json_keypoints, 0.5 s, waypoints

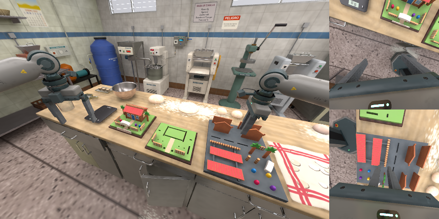R 500 -438 192, 0 1 -100, 89 -46 0, 24. L 575 365 253, 0 0 -100, 0 -100 0, 128. Base. Camera 143 -8 595, 81 -7 -58, -9 -100 0
{"right": {"points": [500.0, -439.5, 312.1, 480.6, -428.3, 192.2, 519.7, -448.3, 192.1]}, "left": {"points": [575.3, 364.6, 372.5, 575.0, 290.7, 252.5, 575.1, 438.7, 252.6]}, "base": [0.0, 0.0, 0.000]}

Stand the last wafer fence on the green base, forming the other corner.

{"right": {"points": [497.9, -567.6, 294.8, 478.7, -557.4, 174.7, 517.7, -577.4, 174.8]}, "left": {"points": [575.2, 364.4, 372.4, 575.0, 290.5, 252.4, 575.0, 438.5, 252.5]}, "base": [-0.2, 0.0, 0.000]}
